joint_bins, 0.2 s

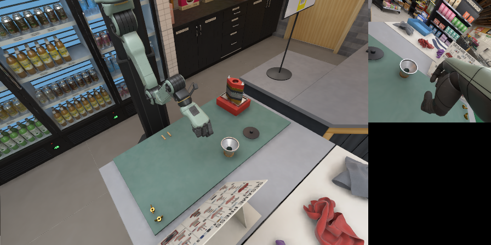R joints -20 21 114 2 -96 -1, 615 224 1015, 3 2 -100, 92 38 4, 17, tips 22 31 129, 23 82 130, 8 52 89, -13 48 80. Torso joints 678. Base. Camera 1157 55 1685, -68 12 -72, 27 96 -10

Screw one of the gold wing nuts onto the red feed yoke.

138 129 118 111 137 147 38 128 128 128 128 128 128 128 128 128 128 128 128 128 128 128 128
